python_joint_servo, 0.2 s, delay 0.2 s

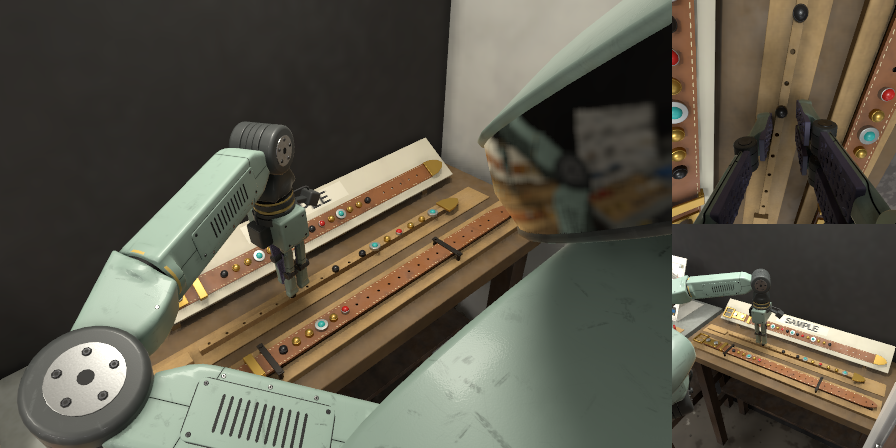R joints -55 107 77 111 69 96 20, 659 -32 47, -1 0 -100, -98 -17 1, 23. Torso joints 579. Base. Camera 139 205 576, 67 -44 -60, -60 -80 -8
arm.servo_j([-0.958, 1.868, 1.342, 1.944, 1.200, 1.667, 0.356])
arm.gripper.move(0.023)
torso.move(0.579)
base.move(0.000, 0.000, 0.000)

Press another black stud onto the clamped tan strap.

arm.servo_j([-0.959, 1.863, 1.352, 1.949, 1.217, 1.657, 0.358])
